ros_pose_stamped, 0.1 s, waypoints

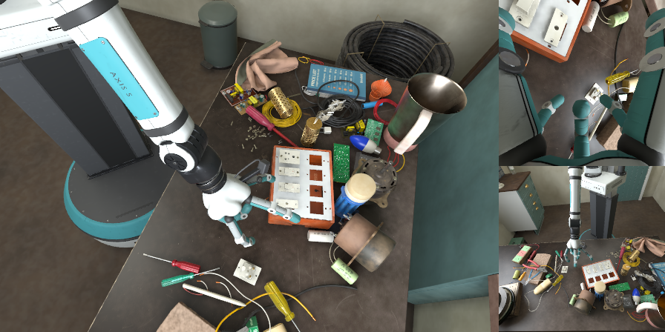R 645 341 91, 46 31 -83, 56 -83 0, 104, tips 0 -118 127, 111 -37 129, 24 33 147, 12 -17 93, -39 -12 147. Camera 821 240 723, -43 23 -87, 43 90 2
pose: {position: {x: 0.6454, y: 0.3414, z: 0.0914}, orientation: {x: -0.917, y: -0.277, z: -0.275, w: 0.085}}
gripper: {position: 0.1043}
thumb: {thumb_x: 0.0000, thumb_y: -0.1184, thumb_z: 0.1271}
index: {index_x: 0.1113, index_y: -0.0366, index_z: 0.1294}
middle: {middle_x: 0.0240, middle_y: 0.0332, middle_z: 0.1468}
ring: {ring_x: 0.0120, ring_y: -0.0174, ring_z: 0.0934}
little: {little_x: -0.0389, little_y: -0.0125, little_z: 0.1467}

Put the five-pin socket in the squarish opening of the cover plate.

pose: {position: {x: 0.6479, y: 0.3368, z: 0.0896}, orientation: {x: -0.920, y: -0.254, z: -0.282, w: 0.099}}
gripper: {position: 0.1046}
thumb: {thumb_x: 0.0000, thumb_y: -0.1185, thumb_z: 0.1270}
index: {index_x: 0.1115, index_y: -0.0367, index_z: 0.1291}
middle: {middle_x: 0.0240, middle_y: 0.0323, middle_z: 0.1476}
ring: {ring_x: 0.0120, ring_y: -0.0174, ring_z: 0.0932}
little: {little_x: -0.0390, little_y: -0.0124, little_z: 0.1467}
